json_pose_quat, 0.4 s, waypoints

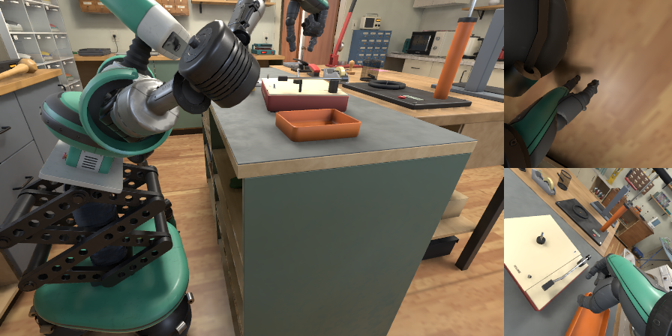R 564 -255 1036, -1 1 -100, 100 -2 -1, 22, tips 15 21 125, 15 72 126, 7 44 74, -10 40 66, -21 39 59. L 221 375 80, 39 68 -62, 31 53 79, 12, tips 69 -87 86, 34 -147 92, 4 -82 130, -23 -147 95, -33 -81 109. Base. Camera 163 -838 1057, 37 80 -47, 91 -41 1
{"right": {"position": [0.564, -0.255, 1.036], "rotation": [0.007, -0.714, -0.700, -0.003], "gripper": 0.022, "thumb": [0.015, 0.021, 0.125], "index": [0.015, 0.072, 0.126], "middle": [0.007, 0.044, 0.074], "ring": [-0.010, 0.040, 0.066], "little": [-0.021, 0.039, 0.059]}, "left": {"position": [0.221, 0.375, 0.080], "rotation": [0.110, 0.234, 0.868, 0.424], "gripper": 0.012, "thumb": [0.069, -0.087, 0.086], "index": [0.034, -0.147, 0.092], "middle": [0.004, -0.082, 0.130], "ring": [-0.023, -0.147, 0.095], "little": [-0.033, -0.081, 0.109]}, "base": [0.000, 0.000, 0.000]}

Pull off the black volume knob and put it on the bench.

{"right": {"gripper": 0.021, "index": [0.015, 0.073, 0.126]}, "left": {"position": [0.220, 0.375, 0.075], "rotation": [0.109, 0.234, 0.868, 0.424], "gripper": 0.009, "middle": [0.004, -0.075, 0.127], "ring": [-0.023, -0.148, 0.093]}}
